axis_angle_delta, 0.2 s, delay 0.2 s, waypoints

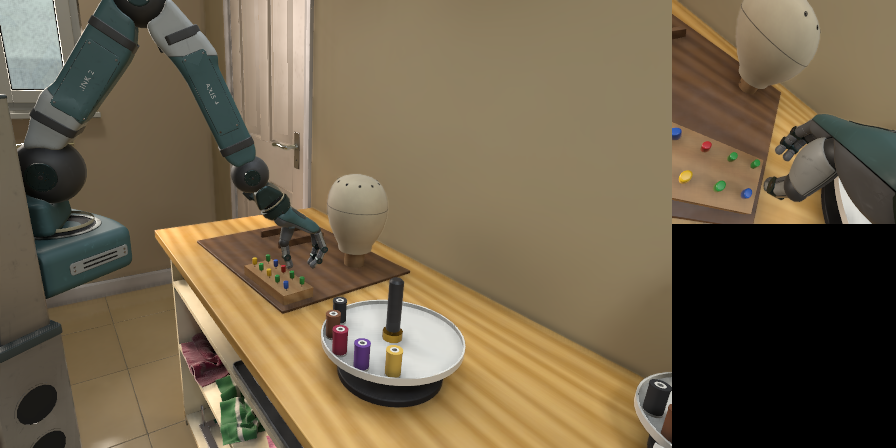R 393 -320 903, -2 1 -100, 71 -71 -2, 35, tips 15 22 125, 24 72 126, 6 72 125. Camera -417 -800 1308, 85 42 -32, 45 -89 3

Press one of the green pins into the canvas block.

position: 1.2 1.4 -2.2; rotation: -0.06 -0.40 0.91 1.8; thumb: 0.0 -0.1 0.0; index: 0.0 0.0 0.0; middle: 0.0 0.0 -0.1
